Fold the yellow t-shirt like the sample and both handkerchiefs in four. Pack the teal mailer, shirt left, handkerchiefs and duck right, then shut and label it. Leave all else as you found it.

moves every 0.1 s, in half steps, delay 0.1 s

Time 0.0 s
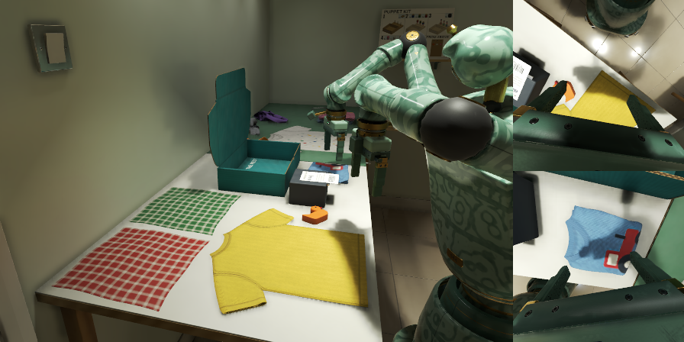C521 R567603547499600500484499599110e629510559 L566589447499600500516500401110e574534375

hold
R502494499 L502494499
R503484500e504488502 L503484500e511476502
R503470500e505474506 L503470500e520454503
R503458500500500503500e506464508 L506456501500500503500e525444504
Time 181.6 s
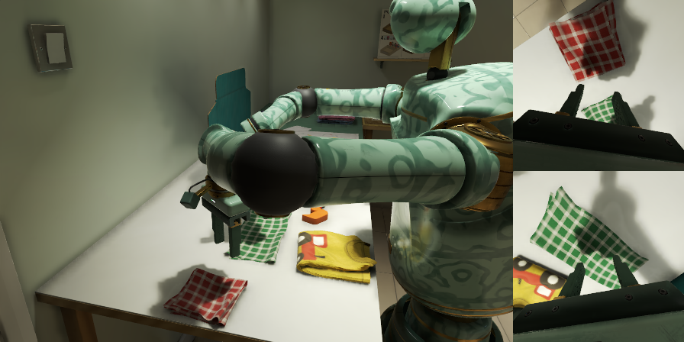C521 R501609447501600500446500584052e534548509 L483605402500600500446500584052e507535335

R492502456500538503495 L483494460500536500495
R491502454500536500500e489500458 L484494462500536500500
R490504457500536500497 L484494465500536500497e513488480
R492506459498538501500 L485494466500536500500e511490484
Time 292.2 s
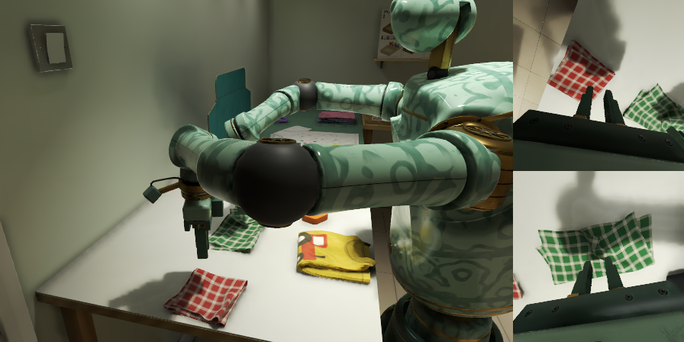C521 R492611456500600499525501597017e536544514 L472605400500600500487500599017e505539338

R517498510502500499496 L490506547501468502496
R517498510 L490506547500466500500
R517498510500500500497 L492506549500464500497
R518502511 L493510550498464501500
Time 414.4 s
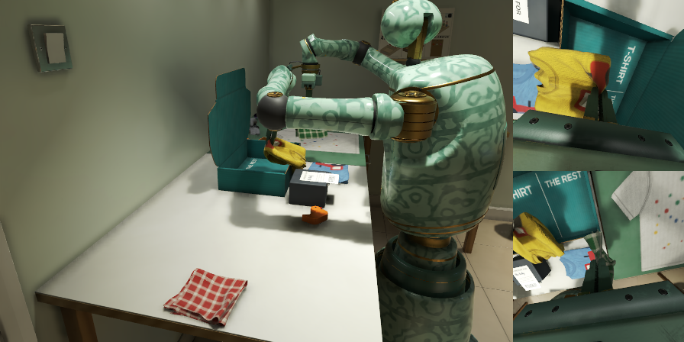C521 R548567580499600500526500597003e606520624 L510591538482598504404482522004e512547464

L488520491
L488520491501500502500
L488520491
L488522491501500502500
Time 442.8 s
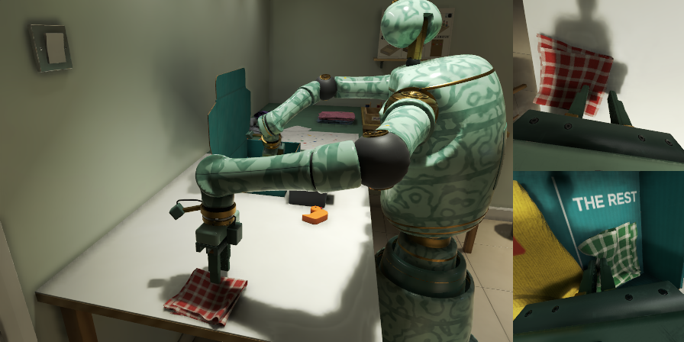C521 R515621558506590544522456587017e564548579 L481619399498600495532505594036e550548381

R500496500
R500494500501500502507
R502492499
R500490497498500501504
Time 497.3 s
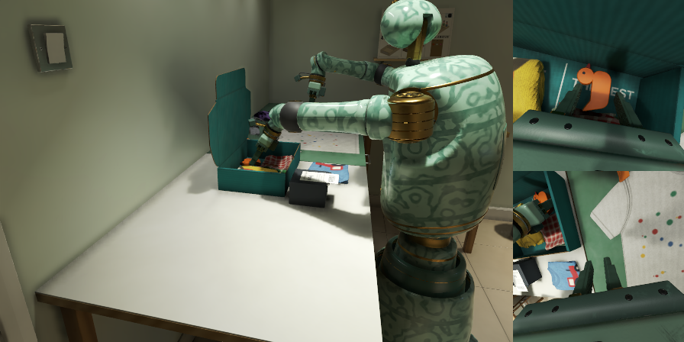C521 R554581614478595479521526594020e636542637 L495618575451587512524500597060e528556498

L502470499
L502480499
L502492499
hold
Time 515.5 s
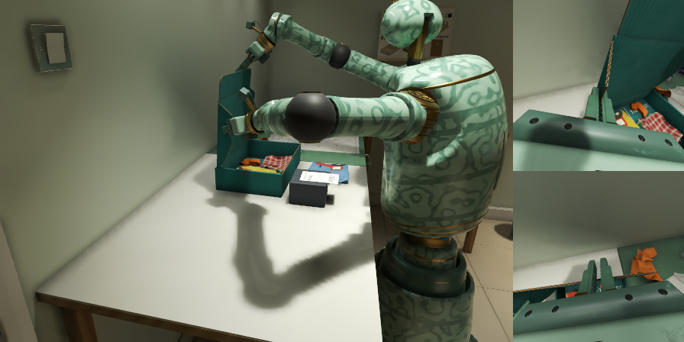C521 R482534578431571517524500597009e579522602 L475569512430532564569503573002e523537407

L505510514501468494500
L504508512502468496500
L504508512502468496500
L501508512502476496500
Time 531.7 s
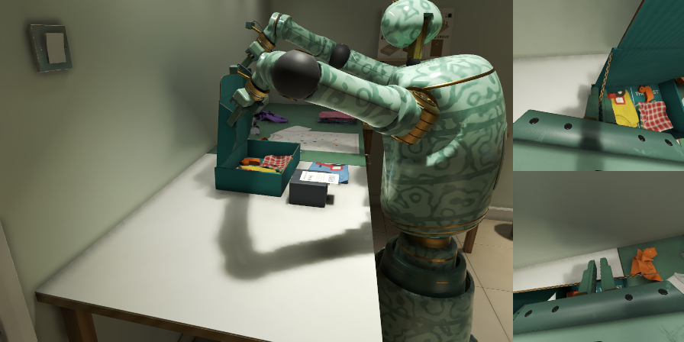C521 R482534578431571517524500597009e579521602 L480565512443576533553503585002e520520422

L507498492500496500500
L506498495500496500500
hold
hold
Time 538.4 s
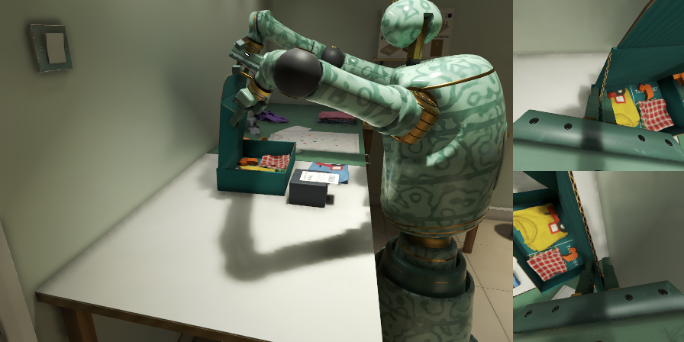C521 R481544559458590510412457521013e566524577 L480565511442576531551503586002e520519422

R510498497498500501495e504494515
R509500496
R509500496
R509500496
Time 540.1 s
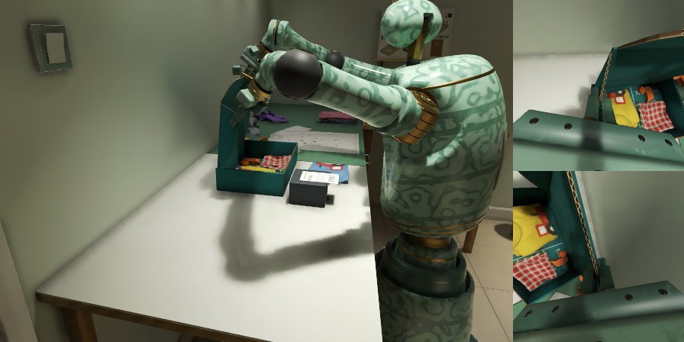C521 R485544558436575516427434518007e571529594 L480565511442575532551503586002e520520422

R503510498507498532500
R502510499508498531500
R502510499508500531500
R502506499506500521500
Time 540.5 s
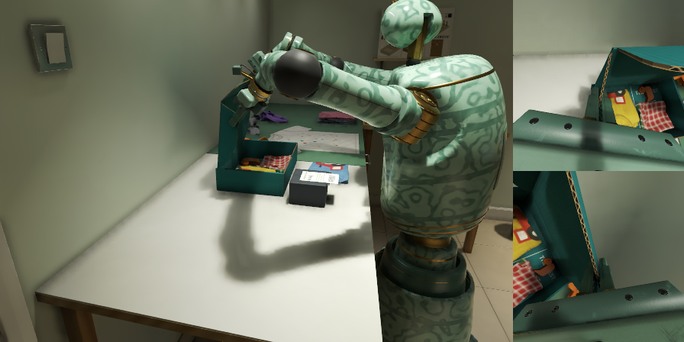C521 R486545558421557520444418514006e574535600 L480565511442575531551503586002e520520422

R502504499
R502502499501500502494
hold
hold
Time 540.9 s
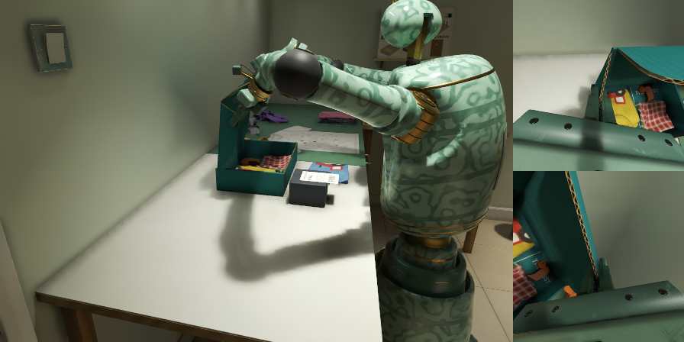C521 R486546558419555520447417514002e574536601 L480565511442575531551503586002e520520422

R500500500
hold
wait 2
R500502500505498514500
R502504499509498528500
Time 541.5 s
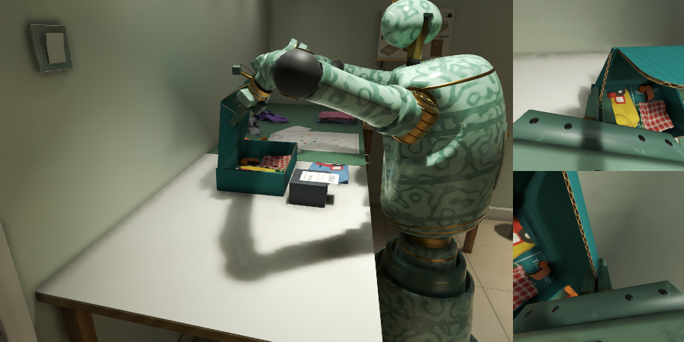C521 R486546558417552520449415513002e574537602 L480565511442576531551503586002e520519422

R503504498511498534500
R503504498511498532500
R503504498511498532500
R503506498511498532500
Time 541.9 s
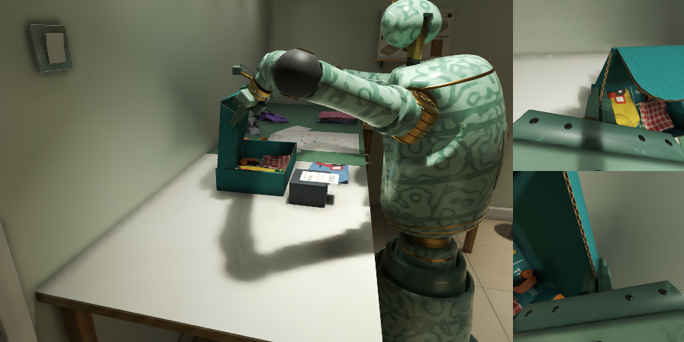C521 R486547558407530522471404508002e576544605 L480565511442575531551504586002e520519422

R503506498511498532500
R502506496511500532500
R502504496511500532500
R502504496510498530500e502522503
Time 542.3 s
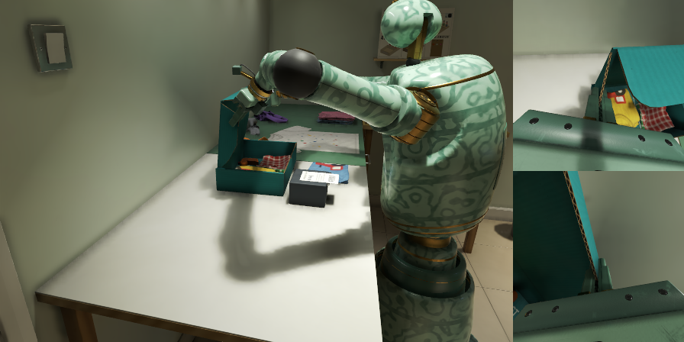C521 R486548558403503524497400502002e577551606 L480565511442576531551503586002e520519422

R502504496507498520500 Le504490499
R502502496506500508500
R502500496
hold
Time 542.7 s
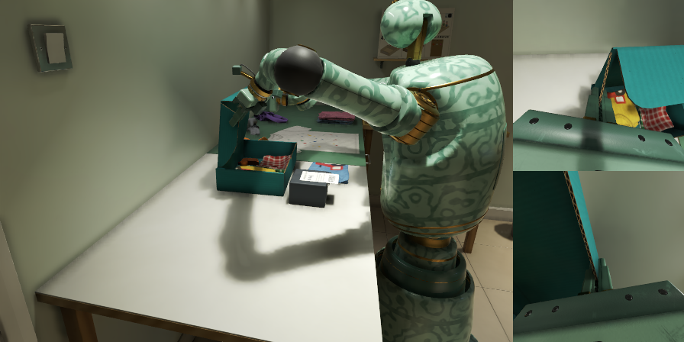C521 R486548558403497524503400500002e577553607 L480565511442576531551503586002e521518422

hold
R500502497507498512500
R499504496512498526500
R501506494514498532500
R501506494513498530500
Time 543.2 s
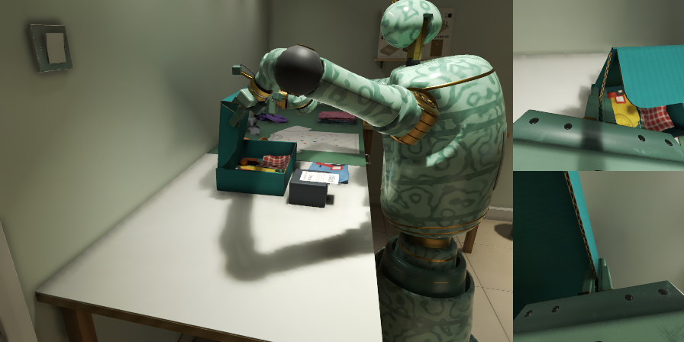C521 R486549558404484524516401497002e578557606 L480565511442576531551503586002e521518422

R501506494513498530500
R499506496513498530500e496518488
R499506496513500530500
R499504496512500526500
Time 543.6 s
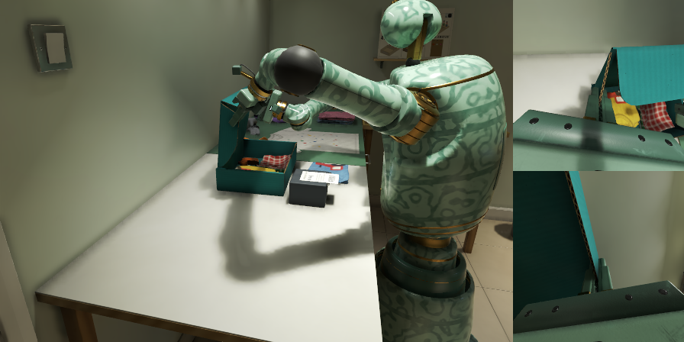C521 R486550558411461522538408491002e577562604 L480565511442576531551503586002e521518422

R501504494511500524500
R501504494511500522500
R499504496510500520500
R499502496509500516500
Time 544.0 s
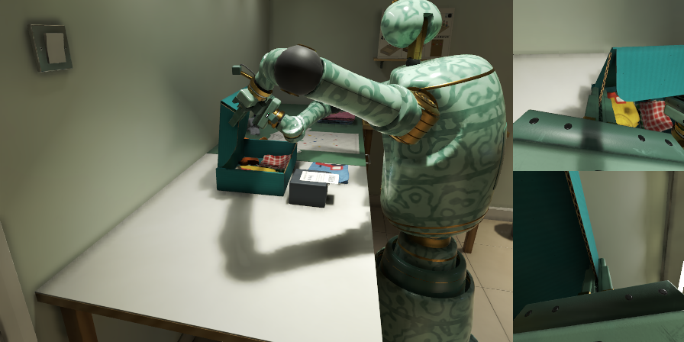C521 R486550558420443520555418487002e576566601 L480565511442576531551503586002e521518422

hold
hold
hold
R508502494503500490500 L505498504500502503500
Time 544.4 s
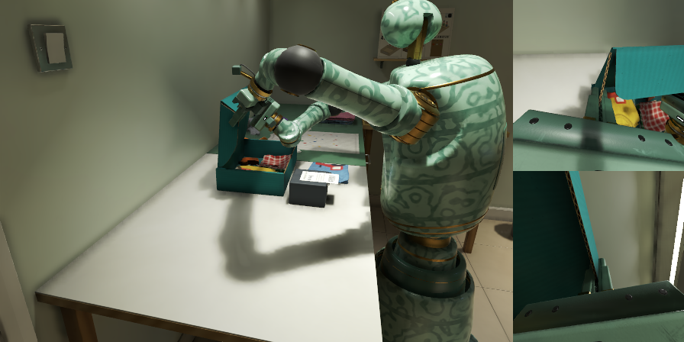C521 R486551558422441520558420486002e576567600 L480565511442576531551503586002e521518422

R516502491503500480500e507480520 L509500506501502504500
R517502490501498474500 L514500505502502506500
R517500490501498474500 L514500502503504508500
R517500490500498473500 L514502502502504509500
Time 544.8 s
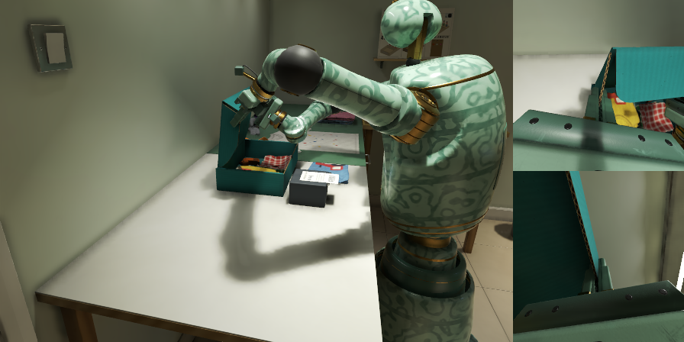C521 R488551558415452522546412489002e578565604 L482565511440573531550504587002e521518422

R519500488500498473500 L514502502502504509500
R517502490501498474500 L514502502503504508500
R516502488499496476500 L514502499503504508500
R516502488500496473500e504480512 L514502499502504509500
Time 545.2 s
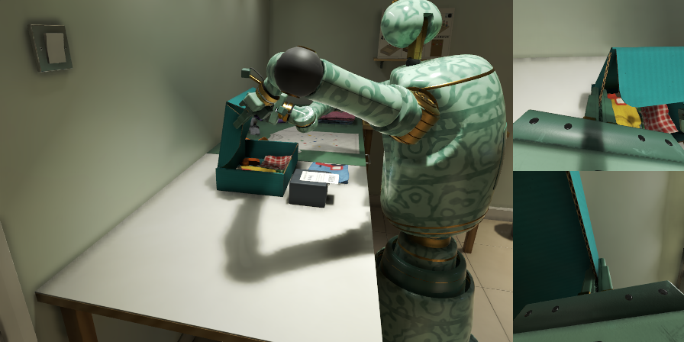C521 R492550557408470523530405493003e579563607 L484566511435569532550506587002e521519421

R517502490500496473500e503478510 L516502501502504509500
R516504491500496473500e502482509 L514502502503504508500
R516504491500496473500e502484506 L514502502503504508500
R516504491500496473500e500486503 L514504502502504509500
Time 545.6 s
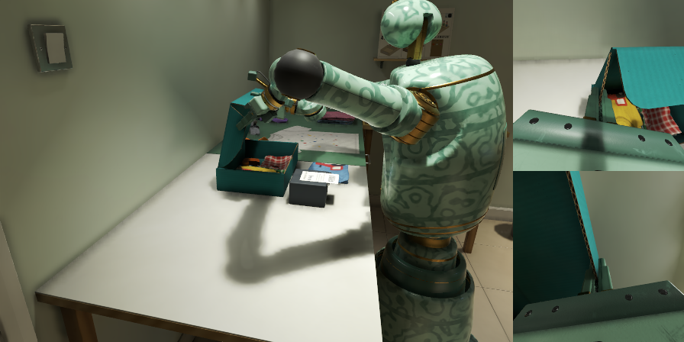C521 R496550556403491524509400498003e580560608 L486568510431564533549508587002e521520420

R516504491498496474532e498484501 L514504502502504509500
R510504493498496474500
R503494498498498477500
R502494499499500486500
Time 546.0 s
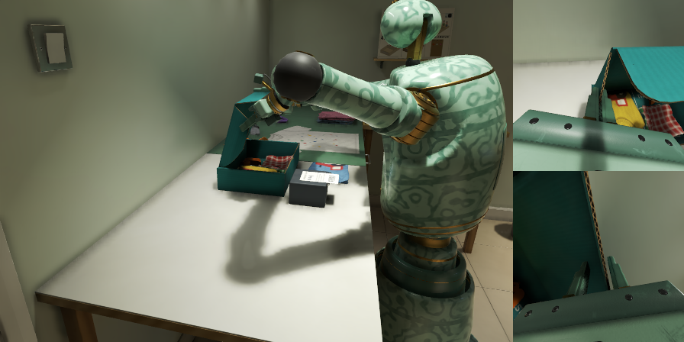C521 R497551554403507522493400501035e579557608 L488568510429561535550509586002e520521420

hold
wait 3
R500500500
hold
hold
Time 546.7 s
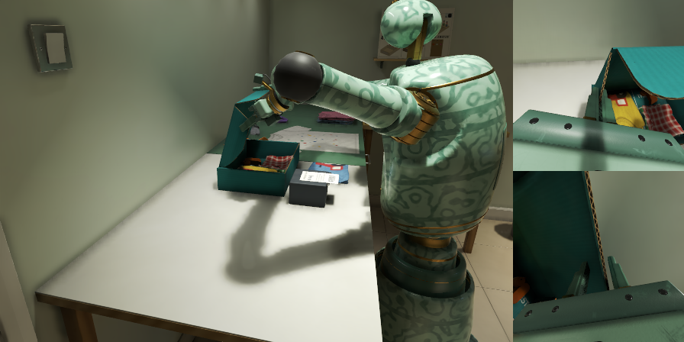C521 R497550554403511522489401501035e579557608 L488568510429561535550509586002e520521420

hold
R509498498
R520496497499500498504
R537492492
R552490489498500497505
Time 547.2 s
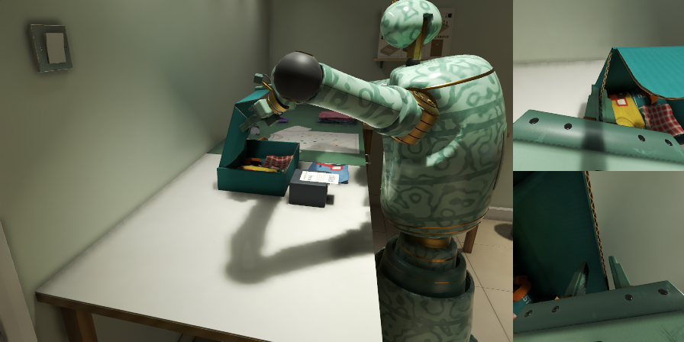C521 R501550554403512522488401501039e579558608 L488568510429561535550509586002e520521420

R564488489498502497500
R570486493498502494503e500516497
R553488500496498491500e505504504
R530492513490496487500e513494518
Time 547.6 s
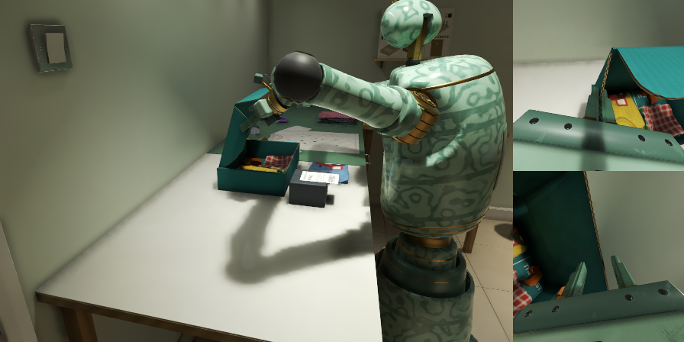C521 R515547553404518521482402504046e580561608 L488568510429561535550509586002e520521420

R516494531487492482500
R511494544486490478503
R512494556485488476500
R514496565483488478500
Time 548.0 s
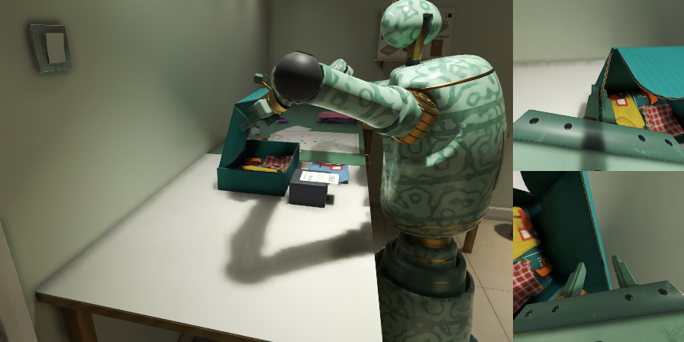C521 R517547561406532512469406512049e589557618 L488568510429561535550509586002e520521420

R516496571483488478500
R517496575483488478503
R513496578483488478500
R513496578483486478500
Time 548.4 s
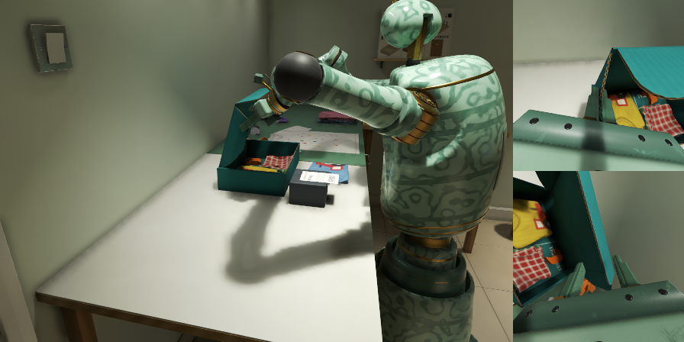C521 R520546577412548499453414519052e605555628 L488568510429561535550509586002e520521420

R512496576484486479500
R511496572484488479503
R509498561484488479500
R505498554483488478500
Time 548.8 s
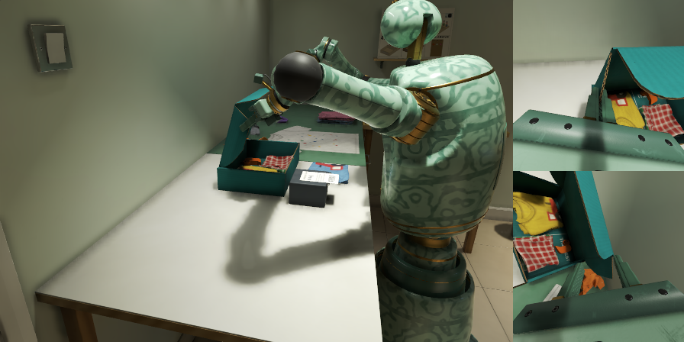C521 R522546593423561482437426523055e615554633 L488568510429561535550509586002e520521420

R496500548485488476500
R489502546484486475500
R480506543482486476500
R472510543482486476500
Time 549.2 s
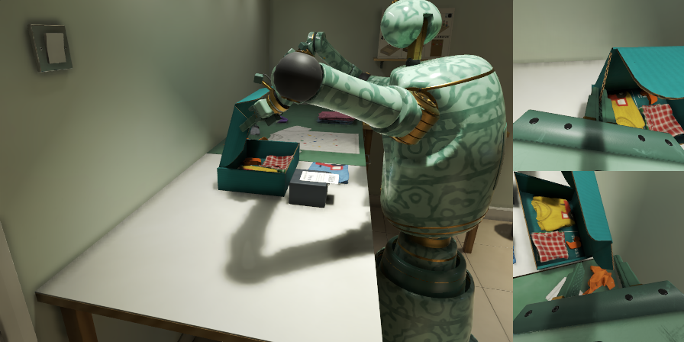C521 R520546601435569468424440525055e612551632 L488568510429561535550509586002e520521420

R462514543484486475500
R457514542485488476500
R454514539486490478500
R456514535487490480500
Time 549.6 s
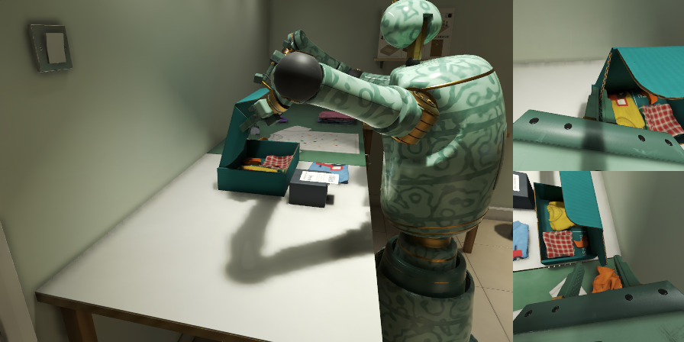C521 R510550611454574452411459522055e599546626 L488568510429561535550509586002e520521420

R462512529490492483500
R468508521492494489500
R479504516496498491500
R489502508498500494500
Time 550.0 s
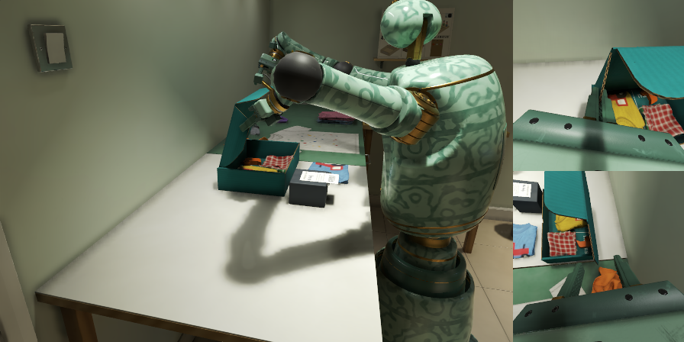C521 R504552615463574444407468520055e585537615 L488568510429562535550509586002e520521420

R495502504500500497500
hold
hold
R500498500
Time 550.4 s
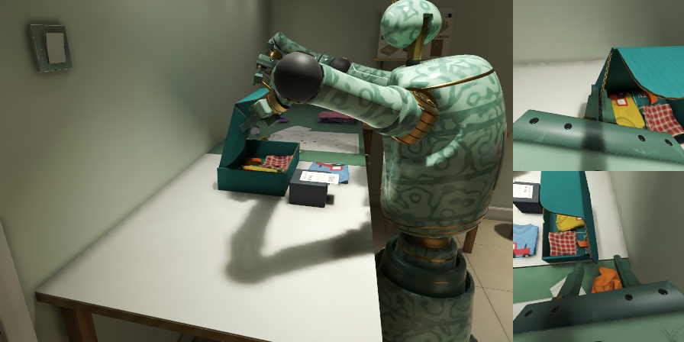C521 R504553615464575444407469519055e583535612 L488568510429561535550509586002e520521420

hold
hold
R503502498500502500500
R505508494500504500493
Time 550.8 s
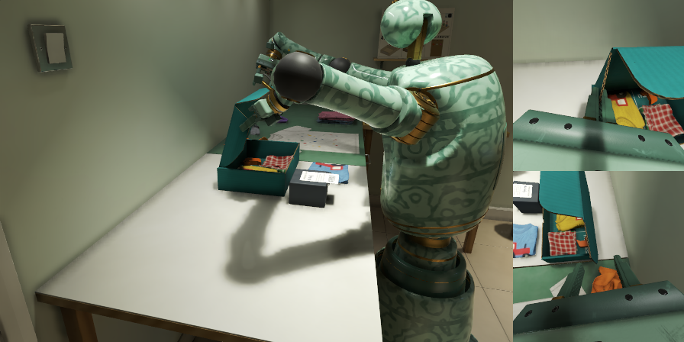C521 R504553615464575445407469520055e584536613 L488568510429561535550509586002e520521420

R508518487499508498500
R507524480499510498491
R502530476497508500500
R497532472497506500488
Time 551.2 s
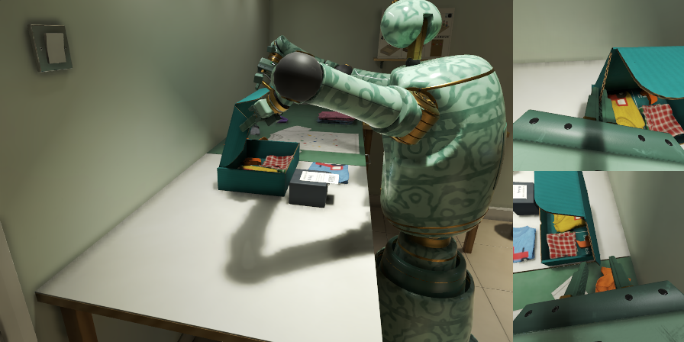C521 R505557612461575447408470526039e589544619 L488568510429561535550509586002e520521420

R490536473
R484534472500500500495
R484528479
R489518486500500500500
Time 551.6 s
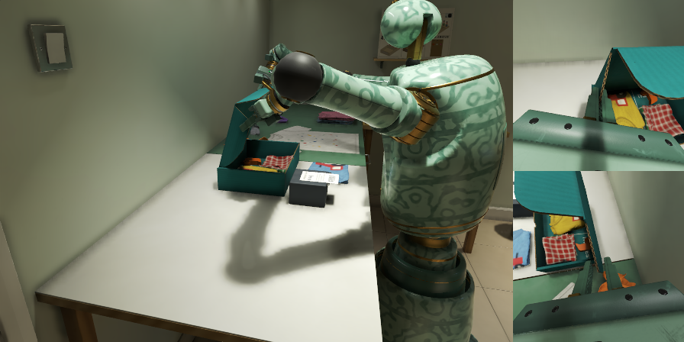C521 R501565606460575447408471527022e589549619 L488568510429561535550509586002e520521420

R495508494
hold
hold
R500498500500500500478
hold
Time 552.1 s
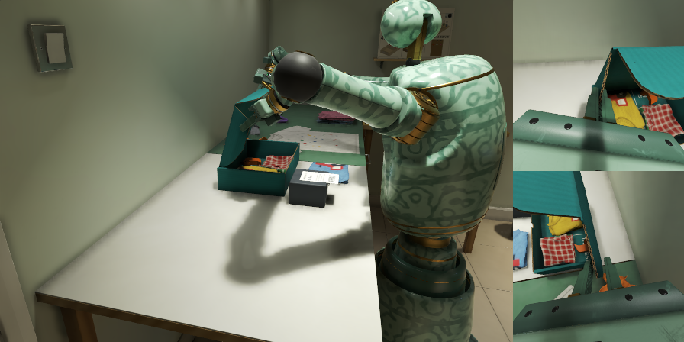C521 R501566606460575447408471527022e588550618 L488568510429561535550509586002e520521420

hold
hold
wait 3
R502496499
hold
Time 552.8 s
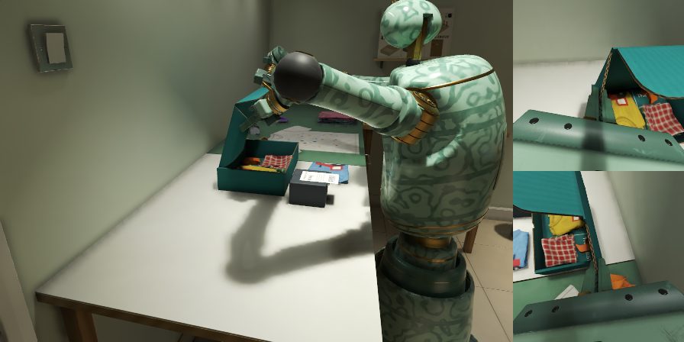C521 R501566606461575447408471527002e588550618 L488568510429561535550509586002e520521420

hold
hold
R503500498497510502500
R509502496492522503500
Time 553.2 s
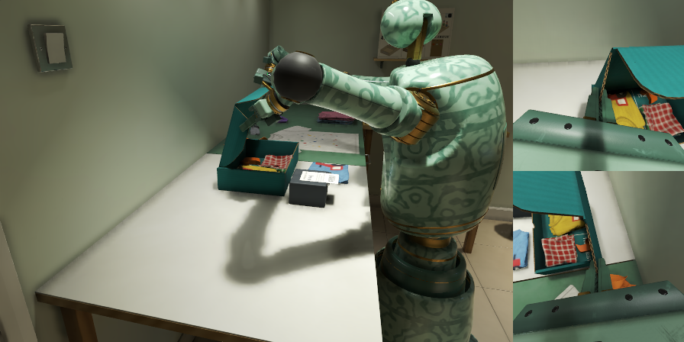C521 R501566606460575447408471528002e589550619 L488568510429561535550509586002e520521420

R511504494491528504500
R512504493491530504500
R511502492490532503500
R511502492491532504500
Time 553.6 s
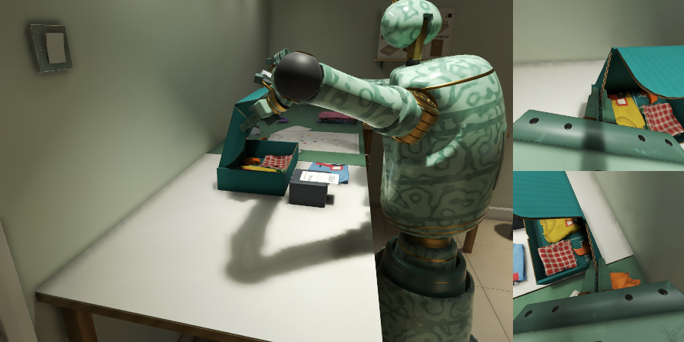C521 R503566605448571452417472548002e599556625 L488568510429561535550509586002e520521420

R510502490491532504500
R510504490491532504500
R510504490491532504500
R509504488490530503500
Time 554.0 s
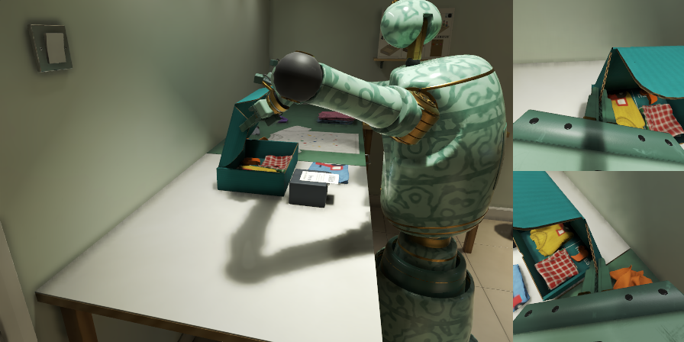C521 R505567603436566461432475568002e607560629 L488568510429561535550509586002e520521420

R510502487490530503500
R509502486491530504500
R508502487491530504500
R506502488492528503500
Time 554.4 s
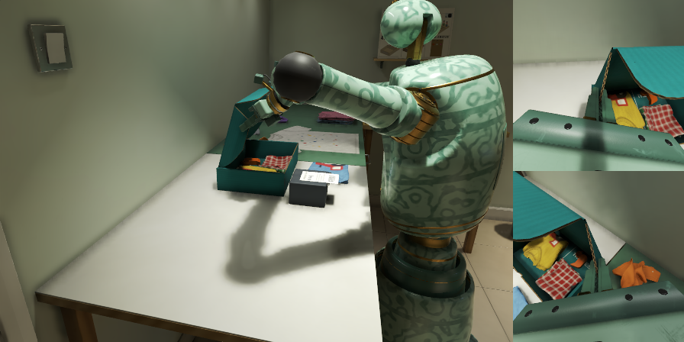C521 R507567601427563472450479584002e612561631 L488568510429561535550509586002e520521420

R504502492495516504500
hold
hold
R500500497501500502500
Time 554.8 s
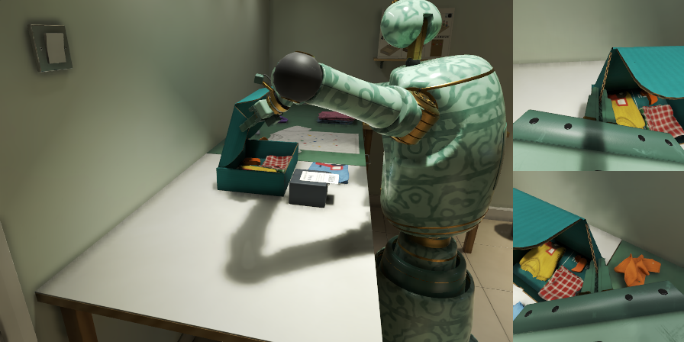C521 R507568600424561478459481589002e613561631 L488568510429561535550509586002e520521420

hold
hold
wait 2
R501502494497512502500 L504500502502496499500
R503506488492524503500 L504502505504490499500
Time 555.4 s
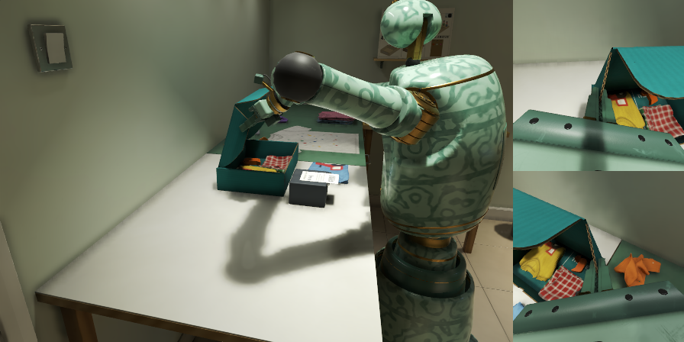C521 R508568600424561479460482590002e614561631 L488568510428561534549509586002e520521421

R505506486492530503500 L505502506504486499500
R505506486491530502500 L506502508505484496500
R504506485493530500500 L506502508505482496500
R504506485494530502500 L506502508504482499500
